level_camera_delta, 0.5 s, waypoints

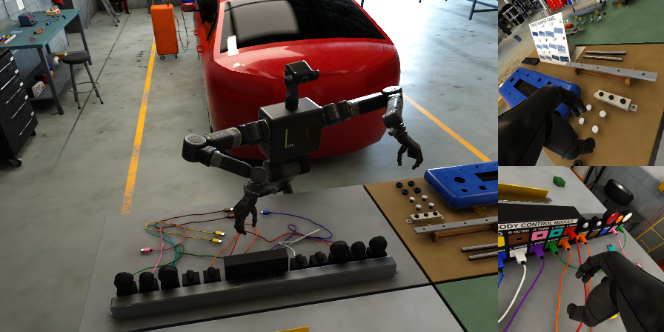R -37 1070 1171, 9 99 -11, -73 -1 -68, 44, tips 15 17 124, 24 77 125, 7 77 126, -10 40 66, -22 39 60. L 689 971 1458, -6 99 -12, -89 0 46, 44, tips 15 -17 125, 23 -76 126, 7 -76 125, -10 -40 66, -21 -39 59. Base. Camera 1191, -2 55 84, 100 3 0

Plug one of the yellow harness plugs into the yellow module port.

R341541550500439500499t500500500i500500500r500500500l500500500 L499499501500500500501t500501500i500500500m500500500r500500500l500500500 B500500500
